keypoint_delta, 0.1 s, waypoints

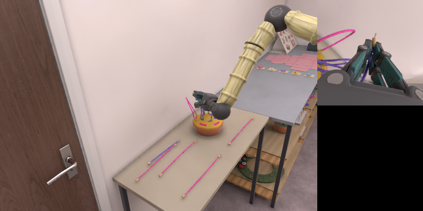R 174 595 1194, -31 7 95, 30 -94 17, 6. Base. Camera 847, -4 48 88, 100 8 0

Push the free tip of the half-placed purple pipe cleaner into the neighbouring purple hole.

R509496484532523503512533501 B500500499
